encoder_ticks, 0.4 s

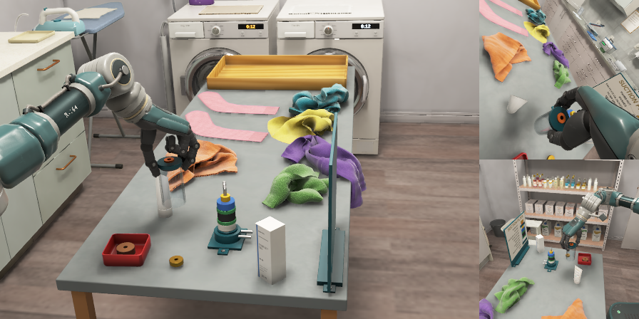R joints 89 52 -79 119 72 -70 38, 508 -73 151, 0 -1 -100, 85 53 0, 39, tips 15 20 124, 24 73 125, 6 74 125, -10 42 56, -22 41 51. Torso joints 500. Base. Camera 654 -1123 629, -1 91 -41, 100 -1 -5
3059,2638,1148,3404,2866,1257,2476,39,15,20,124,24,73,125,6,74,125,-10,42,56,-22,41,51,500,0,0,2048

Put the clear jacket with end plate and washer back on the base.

3135,2610,1176,3320,2962,1208,2413,25,17,34,122,23,66,124,6,68,123,-10,42,56,-21,41,51,499,0,0,2048
